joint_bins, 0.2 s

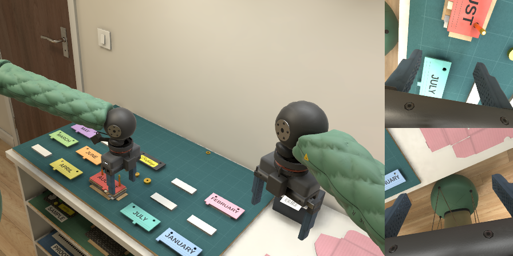R joints 107 39 -84 113 -71 100 -104, 652 -86 1090, 0 0 -100, 0 -100 0, 110. L joints -37 111 33 130 99 -76 -27, 565 392 891, 0 1 -100, 98 20 0, 70. Torso joints 524. Camera 144 -369 1606, 58 64 -51, 77 -64 6

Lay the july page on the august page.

128 128 128 128 128 128 128 255 117 146 131 132 128 144 144 162 128
